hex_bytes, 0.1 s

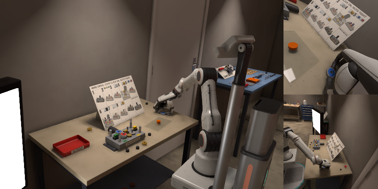R 211 797 1789, 0 100 1, -96 0 29, 17, tips 24 39 154, 24 93 155, 9 61 100, -14 57 89, -30 56 80. Base. Camera 794, 2 34 94, 100 -6 0

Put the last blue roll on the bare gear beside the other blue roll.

800800800800800800FB78008008008008008008008008008008017F2800800800800800800
